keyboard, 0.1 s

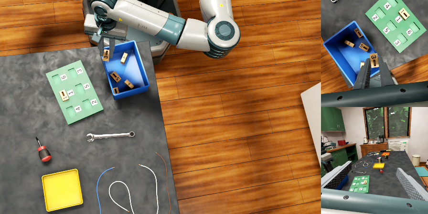R -409 998 596, 43 7 -90, -89 24 -40, 128. L -47 1145 496, -1 99 -17, -99 1 13, 21. Camera 2084, 12 96 26, 99 -12 0

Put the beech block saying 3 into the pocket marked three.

L> a12 f1 s6 k2 q3 j1 x8
